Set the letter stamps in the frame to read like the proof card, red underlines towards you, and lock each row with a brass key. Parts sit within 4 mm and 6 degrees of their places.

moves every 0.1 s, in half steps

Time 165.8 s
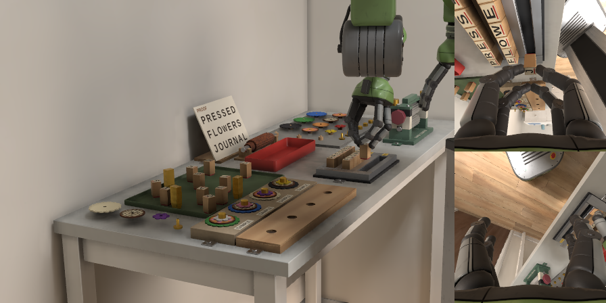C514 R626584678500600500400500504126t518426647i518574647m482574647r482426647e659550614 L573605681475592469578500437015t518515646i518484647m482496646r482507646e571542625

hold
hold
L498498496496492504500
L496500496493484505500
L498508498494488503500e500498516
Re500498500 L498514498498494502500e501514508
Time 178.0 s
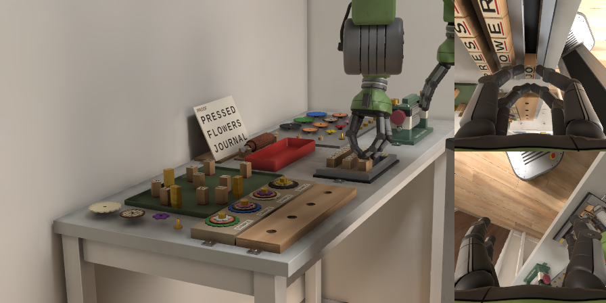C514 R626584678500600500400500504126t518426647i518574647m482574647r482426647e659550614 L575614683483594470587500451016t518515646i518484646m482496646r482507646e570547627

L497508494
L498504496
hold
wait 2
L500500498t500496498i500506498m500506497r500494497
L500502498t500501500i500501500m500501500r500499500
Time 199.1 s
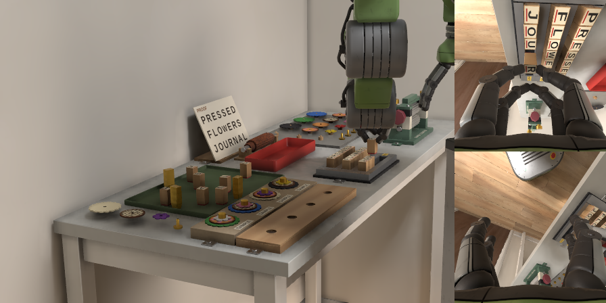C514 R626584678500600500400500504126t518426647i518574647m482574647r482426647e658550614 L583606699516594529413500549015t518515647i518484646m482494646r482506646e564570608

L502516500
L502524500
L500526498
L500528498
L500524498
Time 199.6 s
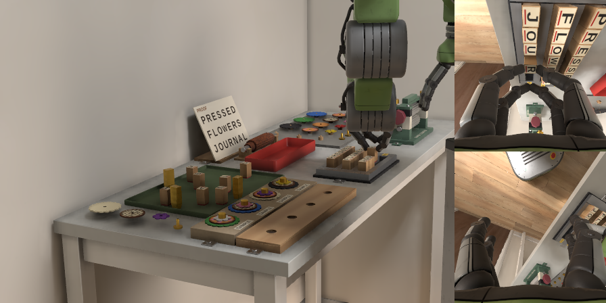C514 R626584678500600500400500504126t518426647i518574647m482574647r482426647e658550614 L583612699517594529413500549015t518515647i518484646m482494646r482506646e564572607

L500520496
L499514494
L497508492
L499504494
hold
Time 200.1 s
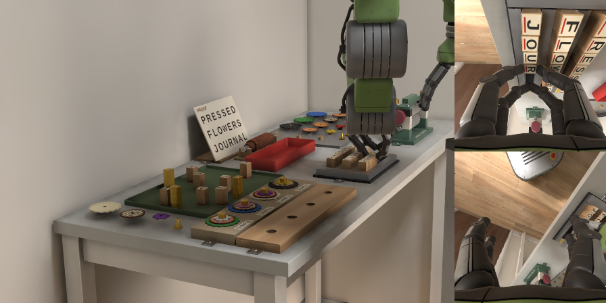C514 R626584678500600500400500504126t518426647i518574647m482574647r482426647e658550614 L583616698517594529413500549015t518515647i518484646m482494646r482506646e564573606

hold
hold
L500500498t500495498i500507498m500506498r500494498
Lt500499500i500501500m500501500r500499500
L498500498t500501500i500499500m500499500r500501500
Lt500502500i500499500m500499500r500502500
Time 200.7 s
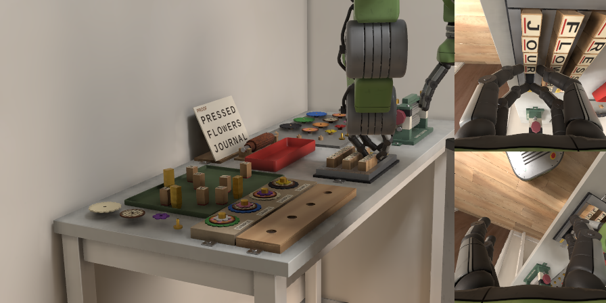C514 R626584678500600500400500504126t518426647i518574647m482574647r482426647e658550614 L583616698517594529413500549018t518516647i518483647m482493646r482507646e564573605

L500494498t500503499i500498499m500498499r500502499
L500488498t500503500i500498500m500497500r500503500
L500482498t500505500i500494500m500489500r500511500
L498480498502498500500t500503500i500496500m500488500r500512500
L492470499500492500500t500501500i500499500m500491500r500509500
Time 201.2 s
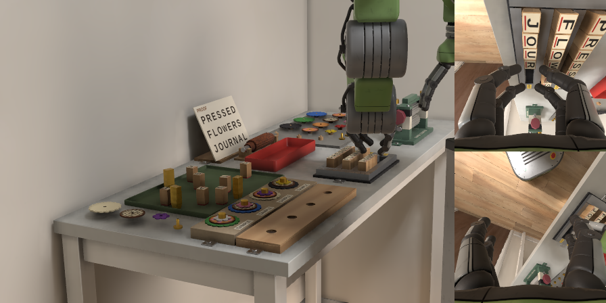C514 R626584678500600500400500504126t518426647i518574647m482574647r482426647e658550614 L583613698517594529413500549028t518522646i518478647m482484646r482516646e564572606

L480462498500482500500m500495501r500505501
L460468494500462500500
L443482492500444500500
L421492487500428500500
L406498481500418500500
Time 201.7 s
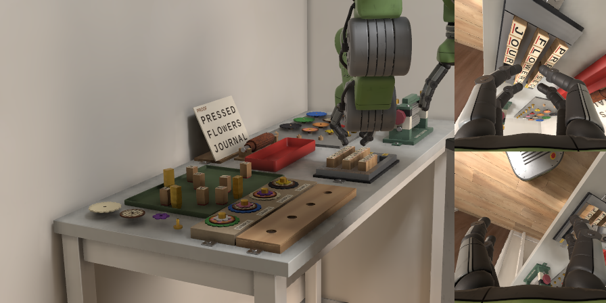C514 R626584678500600500400500504126t518426647i518574647m482574647r482426647e658550614 L568607697502594534400501504027t518521646i518479646m482479647r482521647e563571603

L394498474500410500500
L391498470500408502500
L386498461500408502500e493500491
L383500453500408502500
L381500444500408502500
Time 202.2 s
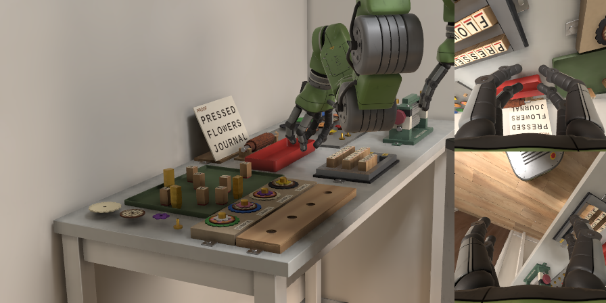C514 R626584678500600500400500504126t518426647i518574647m482574647r482426647e658550614 L537607687477594524430501429027t518521646i518479646m482479647r482521647e561570599

L383500434500408502500
L386498423500408502500
L391498415500408502500
L396500408498406500500
L403500400498406500500
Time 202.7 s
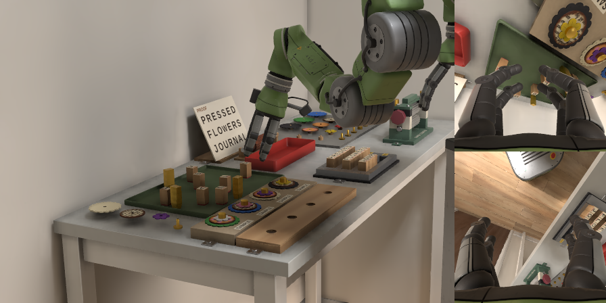C514 R625584678500600500400500504126t518426647i518574647m482574647r482426647e658550614 L507607666467594498507501400027t518521646i518479646m482479647r482521647e558567598

L415500396498408502500e486492500
L426502393498410502500
L439508395498412502500
L453512400500418500500
L467512420500432502500
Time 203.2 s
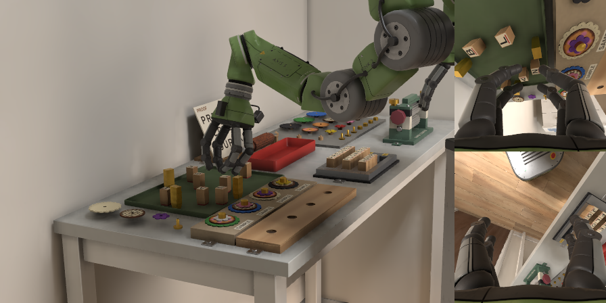C514 R625584678500600500400500504126t518426647i518574647m482574647r482426647e658550614 L492608641477594477571500429027t518521646i518479646m482479647r482521647e555563597

L480510441498450502500
L490506465498470500500
L496504483500486500500
L501500494
L502500498
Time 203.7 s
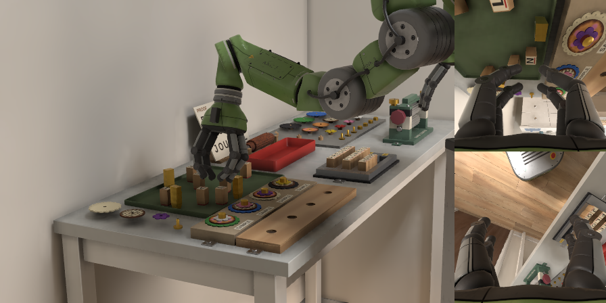C514 R625584678500600500400500504126t518426647i518574647m482574647r482426647e658550614 L489610632483594471587500450027t518521646i518479646m482479647r482521647e554562597

hold
hold
hold
L500510498
L500520498
L500526498
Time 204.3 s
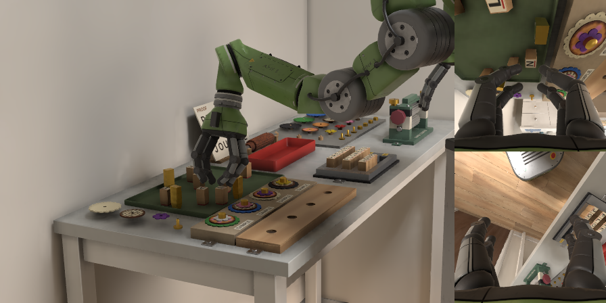C514 R625584678500600500400500504126t518426647i518574647m482574647r482426647e658550614 L488613632483594471587500450027t518521646i518479646m482479647r482521647e554563597

L500524500t500498500i500503500m500503500r500497500
L502516498t500495500i500505500m500505500r500494500
L502506498m500506500
Lt500495500i500505500m500506500r500494500
Lt501500500i500505500m500506500r500494500
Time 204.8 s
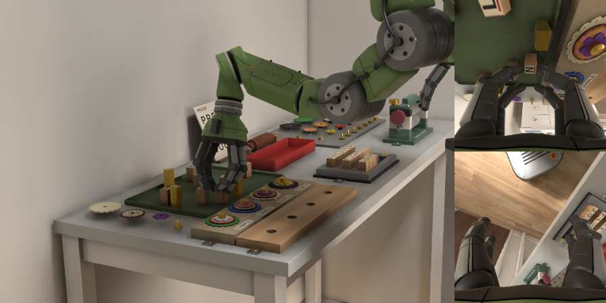C514 R625584678500600500400500504126t518426647i518574647m482574647r482426647e658550614 L489616632483594471586500450018t518516647i518483647m482486647r482514647e554564597

Lt500501500i500500499m500506500r500494500
Li500499500m500506500r500494500
Lm500506500r500494500
Lm500506500r500494500
Lt500495498i500506498m500505497r500495497
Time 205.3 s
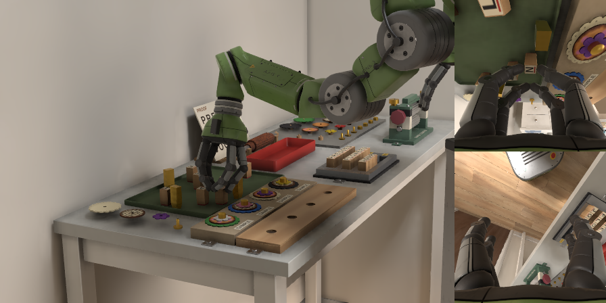C514 R625584678500600500400500504126t518426647i518574647m482574647r482426647e658550614 L489616632483594471586500450020t518518647i518482647m482493648r482507648e554564597

Lt500491497i500512496m500510495r500490495
Lt500489497i500516495m500513493r500487493
L500494500t500490497
L500484500i500514495
L502464500
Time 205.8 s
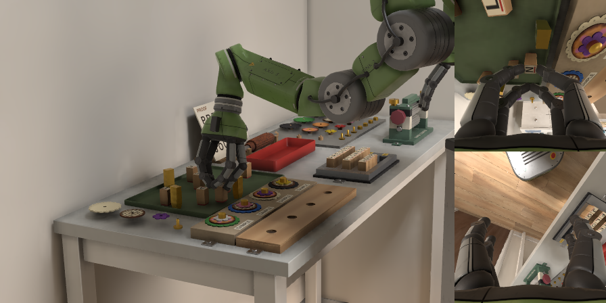C514 R625584678500600500400500504126t518426647i518574647m482574647r482426647e658550614 L489614632483594471586500450015t518515647i518484647m482494646r482506646e554564597

L504448502i500514494
L506440515
L513442530
L526458557
L541478581
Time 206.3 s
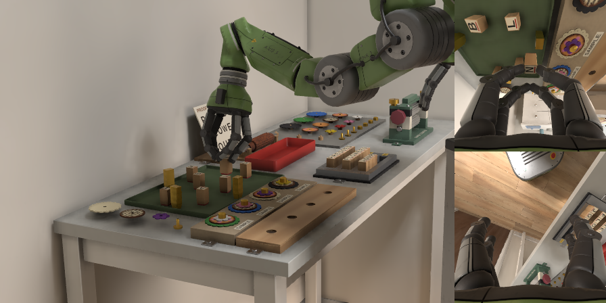C514 R625584678500600500400500504126t518426647i518574647m482574647r482426647e658550614 L493601642483594471586501450015t518516647i518485647m482494646r482506646e552557600

L559492601
L576498611
L592498613
L605498606
L614500597
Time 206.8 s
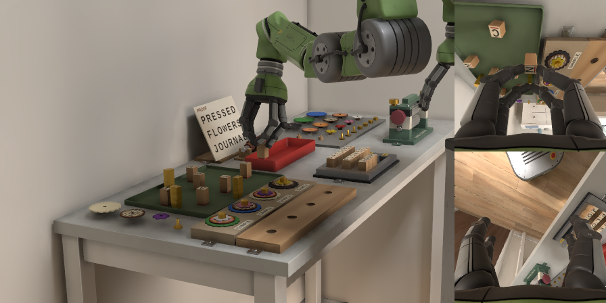C514 R625584678500600500400500504126t518426647i518574647m482574647r482426647e658550614 L512601667482594470586500450015t518516647i518485647m482494646r482506646e552548614

L621500590502498498500
L626498579e528474557
L627498569e532478552
L626500559e537478548
L625500548e539480545
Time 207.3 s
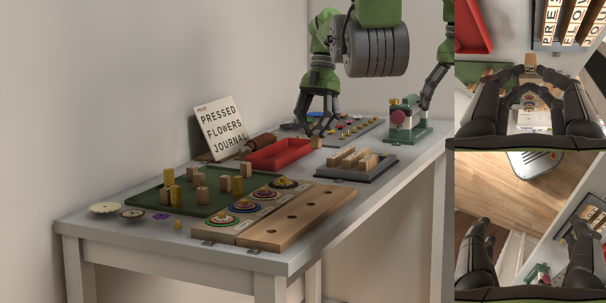C514 R625584678500600500400500504126t518426647i518574647m482574647r482426647e659550614 L548600688482594470587501450015t518516647i518485647m482494646r482506646e560541629

L621502538e542488541
L615504531e542490539
L606510526500498498500e540492535
Re500498502 L596516521e539502531
L575520512e532510522
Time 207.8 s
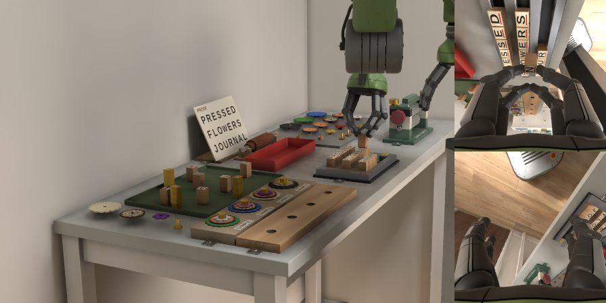C514 R626584678500600500400500504126t518426647i518574647m482574647r482426647e659550614 L576603696483594470587500451015t518516647i518485647m482494646r482506646e571538639

L553518508
L530512503
L514506500
hold
hold
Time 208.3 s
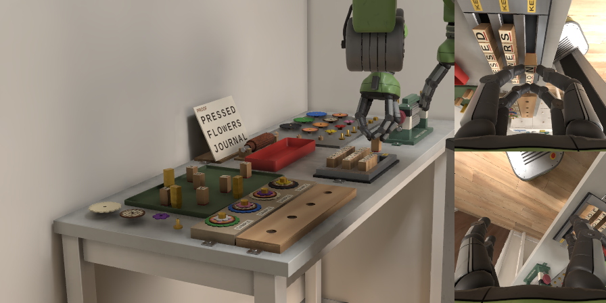C514 R626584678500600500400500504126t518426647i518574647m482574647r482426647e659550614 L582606697483594470587500451015t518516647i518485647m482494646r482506646e575539641

hold
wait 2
L496500496
L497502494502498500500
L496506496
L498512496
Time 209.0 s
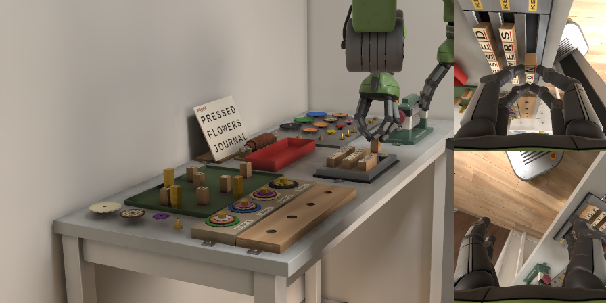C514 R626584678500600500400500504126t518426647i518574647m482574647r482426647e659550614 L582606696483594471588500452015t518516647i518485647m482494646r482506646e574540640

L498522498
L500528498
L500526498500500500500
L500522498
L498518496
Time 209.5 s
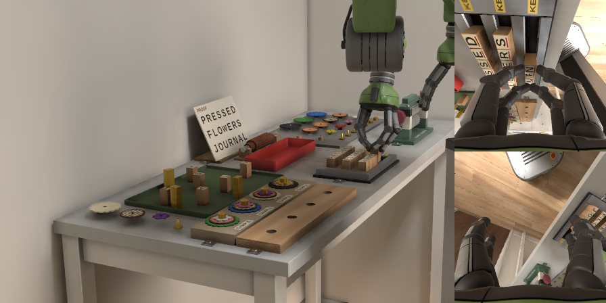C514 R626584678500600500400500504126t518426647i518574647m482574647r482426647e659550614 L582613696483594470588500452015t518516647i518485647m482494646r482506646e574543640

L496514496
L497508494
L498504496
hold
hold
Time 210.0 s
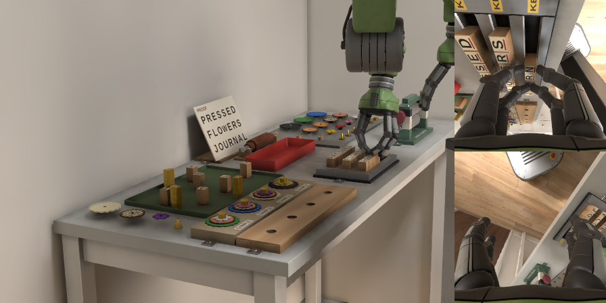C514 R626584678500600500400500504126t518426647i518574647m482574647r482426647e659550614 L582615696483594470588500452015t518516647i518485647m482494646r482506646e574545640

hold
L498500498t500495498i500507498m500506497r500494497
L498502496t500499500i500501500m500501500r500499500
Lt500501500i500499500m500499500r500501500
L498498498t500502500i500498500m500498500r500502500
L498494498t500502500i500498500m500498500r500502500
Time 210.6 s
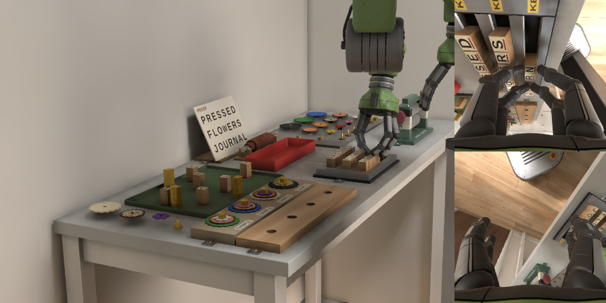C514 R626584678500600500400500504126t518426647i518574647m482574647r482426647e659550614 L582615696483594471588500452020t518518647i518483647m482492646r482508646e574545640

L498488498t500502500i500497500m500497500r500503500
L498484498t500506500i500494500m500489500r500511500
L498480498t500504500i500496500m500488500r500512500
L490470497500506500500t500501500i500499500
L478462498500510500500
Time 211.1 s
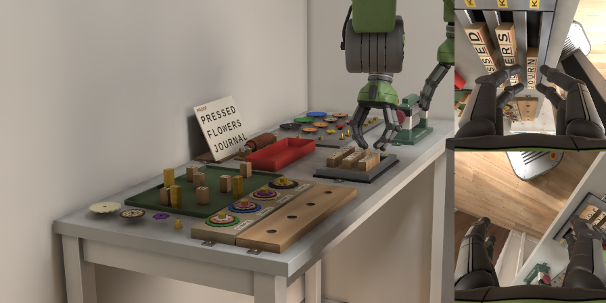C514 R626584678500600500400500504126t518426647i518574647m482574647r482426647e659550614 L580610696483594471586500449028t518522647i518478647m482481646r482520646e574543639

L454468497498520500500e485502490
L432484494498528502500m500499500
L412494492498536502500
L397496488498540502500
L383498483498542502500
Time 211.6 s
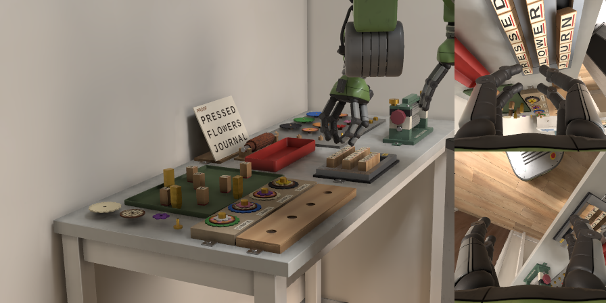C514 R626584678500600500400500504126t518426647i518574647m482574647r482426647e659550614 L559606694475594476568500427027t518522647i518479647m482479647r482521647e567547634

L378498476500544502500
L373500468500546504500e466558448
L372500459500544504500e468560444
L371500447500544504500
L370498439500544504500
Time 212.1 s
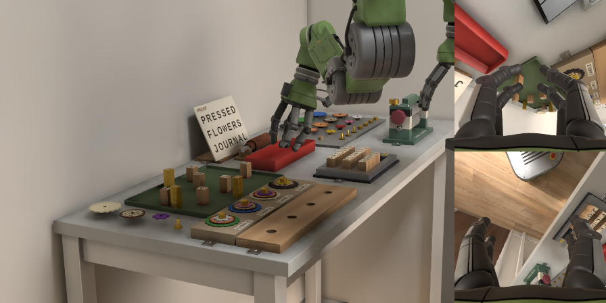C514 R626584678500600500400500504126t518426647i518574647m482574647r482426647e659550614 L525606685466593488534500406027t518522647i518479647m482479647r482521647e558560619

L371500429500544504500
L378500420500544504500
L386500409500544504500
L394498404500544504500
L405500397499544506500
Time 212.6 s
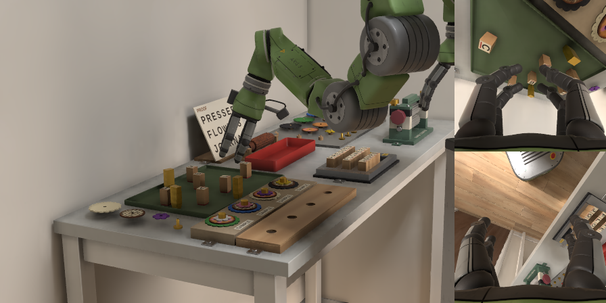C514 R625584678500600500400500504126t518426647i518574647m482574647r482426647e658550614 L494606663463593503494501400027t518522647i518479647m482479647r482521647e556569600

L417504396499544506500
L431508398500542504500
L444510405502540504500
L462512423502532504500
L476512443500524502500
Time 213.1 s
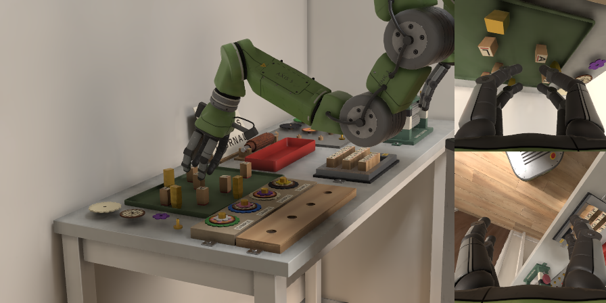C514 R625584678500600500400500504126t518426647i518574647m482574647r482426647e658550614 L478609640463592516461501408027t518522647i518479647m482479647r482521647e562573589

L488508466498514502500
L496504483498506502500
hold
hold
L500498500500500500500
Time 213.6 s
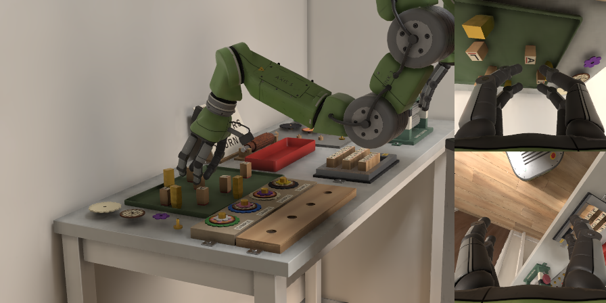C514 R625584678500600500400500504126t518426647i518574647m482574647r482426647e658550614 L477610637464592517457500410027t518522647i518479647m482479647r482521647e563574588

hold
hold
hold
L500510500500502500500
L500522502
L500526500
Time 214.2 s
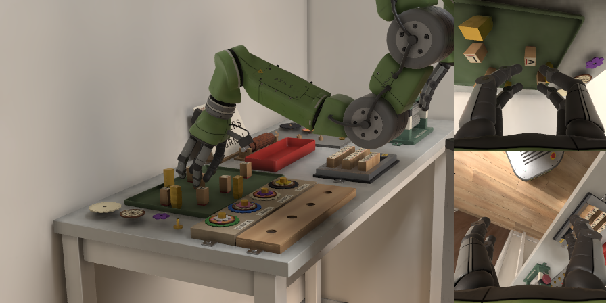C514 R625584678500600500400500504126t518426647i518574647m482574647r482426647e658550614 L477612637464592518456500410027t518522647i518479647m482479647r482521647e563574588

L500524500t500496500i500503500m500503500r500497500
L500516498t500494500i500506500m500505500r500495500
Lt500494500m500505500
L502502498t500494500i500506500m500505500r500495500
Lt500499499i500501499m500505500r500495500
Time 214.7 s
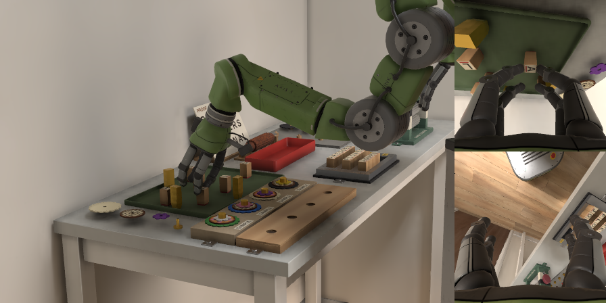C514 R625584678500600500400500504126t518426647i518574647m482574647r482426647e658550614 L477616637464592518456500410017t518516647i518483647m482484647r482516647e564575588

L500500500m500505500r500495500
Lm500505500r500495500
Lm500505500r500495500
Lm500505500r500495500
Lm500505500r500495500
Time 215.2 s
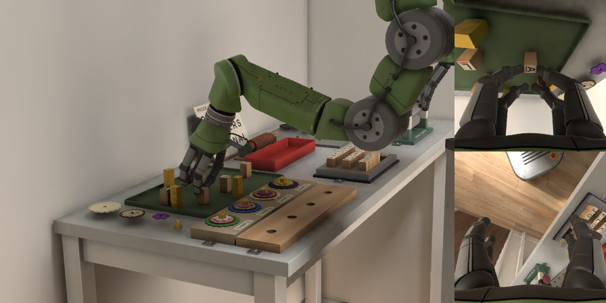C514 R625584678500600500400500504126t518426647i518574647m482574647r482426647e658550614 L477616637464592518456500410018t518517647i518483647m482492647r482509647e564575588

Li500503499m500502499r500498499
Lt500495498i500508497m500506496r500494496
Lt500491497i500513496m500511494r500489494
L502498498t500490496i500513495m500511494r500489494
L502492498500502498500m500511495r500489495
